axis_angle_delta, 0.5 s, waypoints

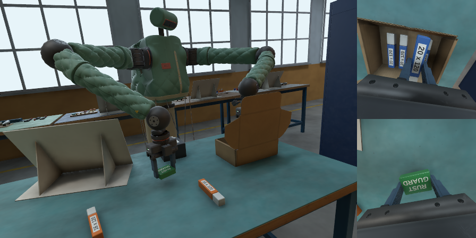R 743 -427 853, -1 0 -100, -7 100 1, 67. L 782 21 910, 0 0 -100, 26 96 0, 25. Base. Camera 1352 -714 1203, -83 51 -22, 54 84 -10

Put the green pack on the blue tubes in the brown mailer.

right position: 0.0 0.1 5.9; rotation: 0.47 0.56 0.69 0.1; gripper: 5.8
left position: 1.0 -0.8 0.2; rotation: 0.05 0.03 1.00 3.4; gripper: 0.0
